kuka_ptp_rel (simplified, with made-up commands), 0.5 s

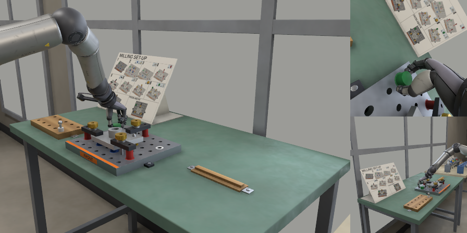R joints 119 43 21 88 65 25 -98, 584 -308 42, 1 -1 -100, 97 -26 1, 39, tips 12 13 105, 20 65 105, 6 65 105, -8 34 54. Torso joints 756. Base. Camera -479 -826 421, 93 25 -28, 27 -96 0

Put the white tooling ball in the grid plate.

PTP_REL {A1 8.46, A2 0.47, A3 -0.89, A4 4.66, A5 7.58, A6 4.12, A7 -6.52}
GRIP(39.2)
SET_ring({ring_x -0.2, ring_y 0.1, ring_z 1.1})
SET_torso({t1 1.3})
